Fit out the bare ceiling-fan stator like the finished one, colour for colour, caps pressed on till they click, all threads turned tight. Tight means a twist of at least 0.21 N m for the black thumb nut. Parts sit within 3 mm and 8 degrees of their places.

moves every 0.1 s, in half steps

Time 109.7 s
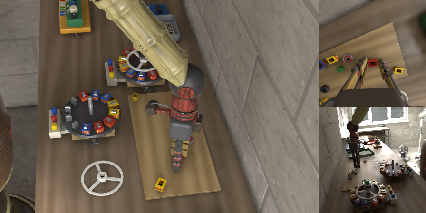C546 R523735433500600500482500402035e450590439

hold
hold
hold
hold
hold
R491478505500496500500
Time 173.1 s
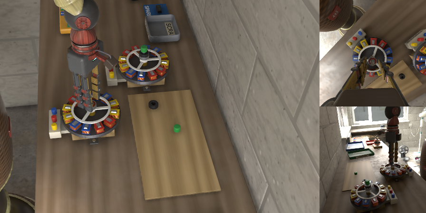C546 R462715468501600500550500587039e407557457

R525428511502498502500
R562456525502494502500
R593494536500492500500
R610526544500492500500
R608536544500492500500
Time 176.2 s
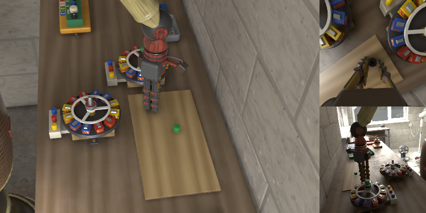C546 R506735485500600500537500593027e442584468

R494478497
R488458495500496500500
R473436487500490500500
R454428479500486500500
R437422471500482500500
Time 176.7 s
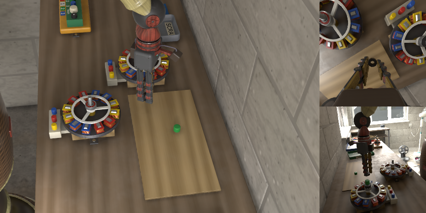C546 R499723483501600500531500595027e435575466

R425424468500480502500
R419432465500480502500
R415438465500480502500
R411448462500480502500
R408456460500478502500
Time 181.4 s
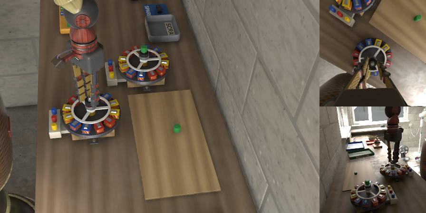C546 R461715468500600500571500430027e408557457

R498498498500622500500
R498498498500622500500
R498498498500622500500
R498498500500622500500
R498498500500622500500
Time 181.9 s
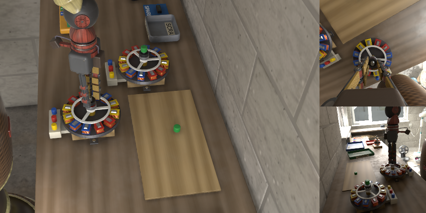C546 R461716468500600500463500407027e408557457

R498498500500622500500
R498498500500622500500
R498498500500622500500
R498498500500622500500
R498498500500622500500
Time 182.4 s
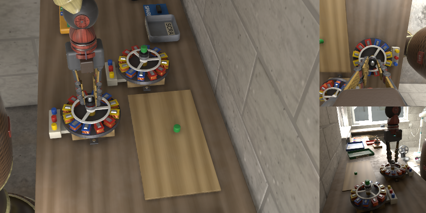C546 R461716468500600500401500488027e408557457

R500498500500622500500
R500498500500622500500
R500498498500622500500
R500498498500618500510
R500498498500588500509
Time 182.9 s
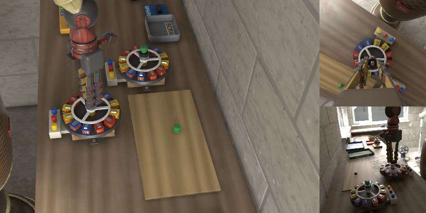C546 R461716468500600500441500580027e408557457

R498498498500552500500
R498498498500522500500
hold
hold
hold
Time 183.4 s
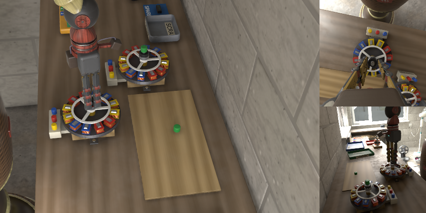C546 R461716468500600500461500592036e408557457

hold
hold
R500496498500476500500
R500496498500448500500
R500496498500416500500
R498498500502392500500
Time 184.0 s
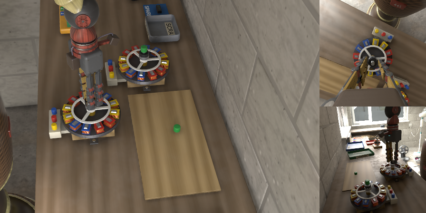C546 R461716468500600500434500575036e408557457

R498498500502378500500
R496498498500376500500
R496496498500376498500
R496496498500376500500
R498496498500376500500
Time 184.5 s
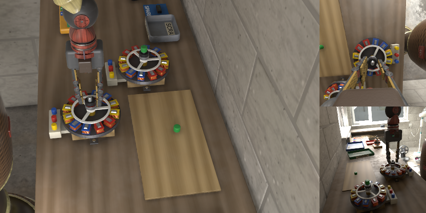C546 R461716468500600500403500478036e408557457

R498498498500376500500
R498498498500376500500
R498498498500376500500
R498496498500374500500
R498496496500374500500
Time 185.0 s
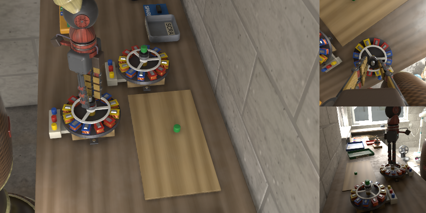C546 R461716468500600500475500403036e408557457

R498496496500376500500
R498498496502376500500
R498498498500376500500
R500498498500376500500
R500496498500376500500
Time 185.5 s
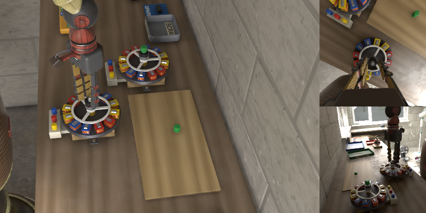C546 R461716468500600500566500425036e408557457

R500496498500376500500
R500498498500376498500
R500498498500380498482
R498498498500412500500
R498496498500448500500
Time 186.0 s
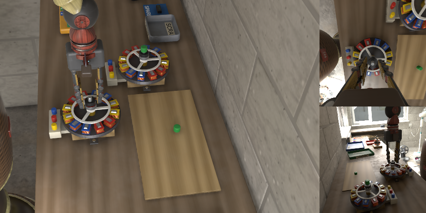C546 R461716467500600500598500521036e408557457

R498496500500476500500
hold
hold
hold
hold
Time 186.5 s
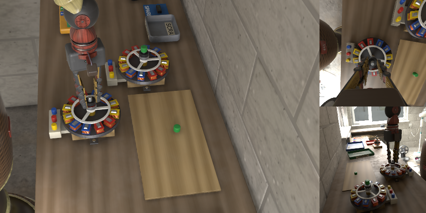C546 R461716468500600500593500536028e408557457

R498498498
hold
hold
R496498498500524500500
R496498498500554500500
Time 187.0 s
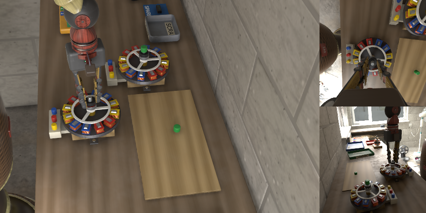C546 R461716468500600500597500526027e408557457

R496498498500586500500
R496498498500608500500
R496498498500622500500
R496500500500624500500
R496500500500624500500
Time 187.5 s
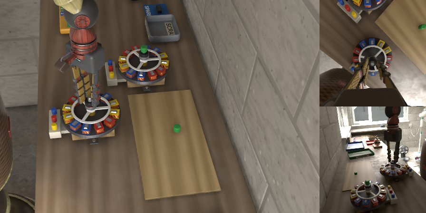C546 R461716468500600500582500443027e408557457

R496500500500624500500
R496500500500626500500
R498500500500626500500
R498500500500624500500
R498500500500624500500
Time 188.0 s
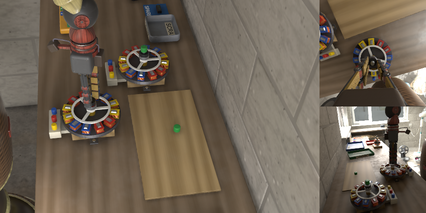C546 R461716468500600500477500403027e408557457

R500500500500624500500
R500500500500624500500
R500500500500624500500
R500500500500626500500
R500500500500626500500
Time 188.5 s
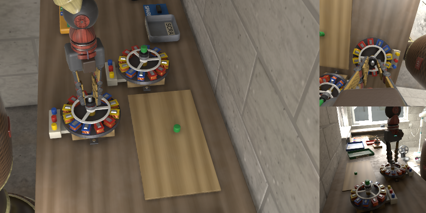C546 R461716468500600500403500475027e408557457

R500500500500624500500
R500500498500624500500
R500500498500624500500
R500500498500624500500
R500500498500618500510
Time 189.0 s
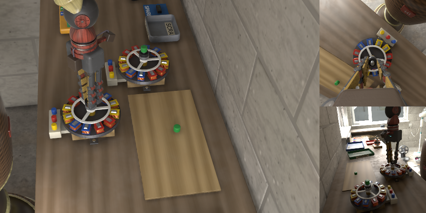C546 R461716468500600500432500574027e409557457

R500500498500588500509
R500500498500554500500
R500500498500524500500
R500498498
hold
